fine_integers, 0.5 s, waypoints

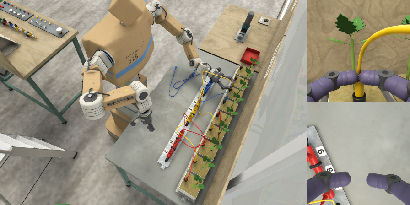R 362 -331 1040, 7 0 -100, -94 34 -7, 18, tips 0 -18 130, 0 17 130. L 673 221 987, 99 -16 1, -16 -99 0, 0, tips 0 9 129, 0 -8 130. Base. Camera 648 -726 2083, -27 45 -85, 85 52 0
36206,-33138,104031,-17693,25270,-694,1777,0,-1767,12988,0,1669,13016,67289,22120,98748,21277,-1682,21439,2,0,862,12942,0,-801,13028,0,0,0

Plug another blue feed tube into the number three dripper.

36193,-33129,104014,-17691,25274,-694,1788,0,-1798,12965,0,1715,12996,60788,25829,103470,22031,-3190,19414,1830,0,1743,12947,0,-1739,13030,-4,-15,-2
